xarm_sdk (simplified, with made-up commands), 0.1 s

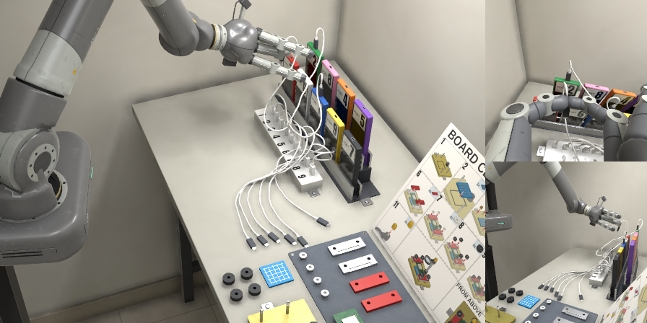R 605 523 221, 90 26 -35, 33 -93 15, 0, tips 0 -8 157, 30 126 155, 0 10 159, -30 126 156. Base. Camera 361 -1024 1251, 7 74 -67, 100 -9 1
arm.set_servo_cartesian([604.9, 523.3, 221.1, 156.4, -67.9, 41.5])
arm.set_gripper_position(0)
arm.move_thumb(0.0, -8.3, 157.0)
arm.move_index(30.3, 126.4, 155.3)
arm.move_middle(0.0, 10.4, 159.0)
arm.move_ring(-30.3, 125.8, 155.7)
base.move(0.0, 0.0, 0.0)

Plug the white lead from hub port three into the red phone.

arm.set_servo_cartesian([618.6, 546.3, 220.6, 158.8, -76.1, 34.3])
arm.move_thumb(0.0, 9.1, 144.2)
arm.move_index(30.3, 127.1, 155.3)
arm.move_middle(0.0, -17.4, 138.2)
arm.move_ring(-30.3, 126.0, 155.4)
